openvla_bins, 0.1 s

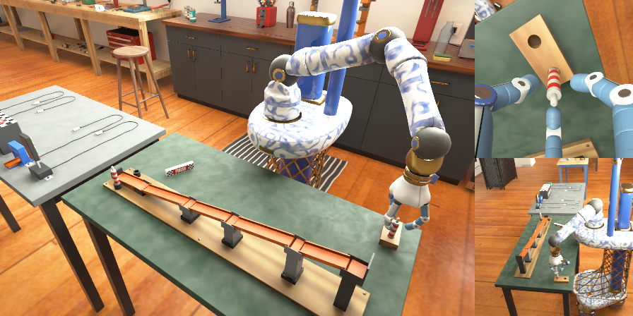R 439 173 815, 1 82 57, -1 57 -82, 40, tips 0 -27 147, 25 14 147, -25 14 147. Base. Camera 1495, 0 -82 -57

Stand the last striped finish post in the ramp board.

128 130 129 128 128 128 55 128 129 129 129 129 130 127 129 130 128 128 128
